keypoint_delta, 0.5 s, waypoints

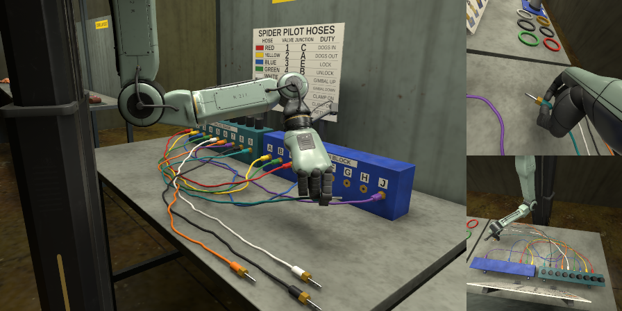R 194 331 743, 14 98 13, 6 12 -99, 0, tips 22 45 128, 24 75 130, 8 54 76, -14 51 67. Base. Camera 415, 0 29 96, 100 0 0

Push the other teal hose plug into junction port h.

R542500539487501504505499500t501509496i501492497m500500500r500500500 B500500500
